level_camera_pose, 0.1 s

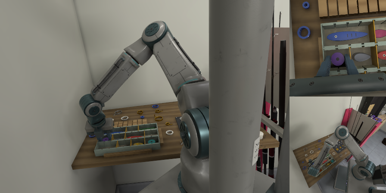R -238 463 724, 0 93 36, 100 -1 1, 34. Base. Camera 485, -4 35 93, 99 12 0
R440616431500593536600499501034 B500500500

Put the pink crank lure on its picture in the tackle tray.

R440615431500593536600500501034
